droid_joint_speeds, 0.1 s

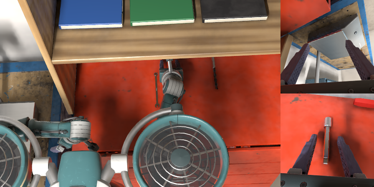R joints 58 -3 26 49 -5 -52 157, 632 -257 33, 81 0 -59, 0 -100 0, 45. L joints 96 17 -93 111 79 -115 155, 331 128 71, 27 46 -85, -90 43 -5, 80. Torso joints 688. Camera -237 -190 1409, 48 3 -88, -3 -100 -5

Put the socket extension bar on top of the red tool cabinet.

[0.03, 0.04, 0.01, -0.21, 0.01, 0.16, -0.01, 0.63, 0.00, 0.00, 0.00, 0.00, 0.00, 0.00, 0.00, 0.00, 0.000]
